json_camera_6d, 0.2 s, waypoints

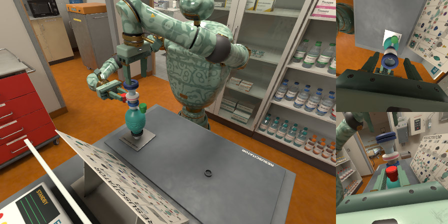R -194 -69 735, 79 38 -48, -61 48 -63, 29. L -116 -127 616, -6 77 63, -59 48 -65, 68. Base. Camera 625, 2 -79 -61
{"right": {"position": [-0.194, -0.069, 0.735], "rotation": [0.009, -0.794, -0.608, -0.613, 0.476, -0.631], "gripper": 0.029}, "left": {"position": [-0.116, -0.127, 0.616], "rotation": [0.806, 0.409, -0.427, -0.589, 0.485, -0.647], "gripper": 0.068}, "base": [0.000, 0.000, 0.000]}

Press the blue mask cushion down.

{"right": {"position": [-0.193, -0.069, 0.735], "rotation": [0.016, -0.794, -0.608, -0.603, 0.477, -0.639], "gripper": 0.027}, "left": {"position": [-0.142, -0.136, 0.637], "rotation": [0.808, 0.368, -0.460, -0.589, 0.480, -0.651], "gripper": 0.068}, "base": [0.000, 0.000, 0.000]}
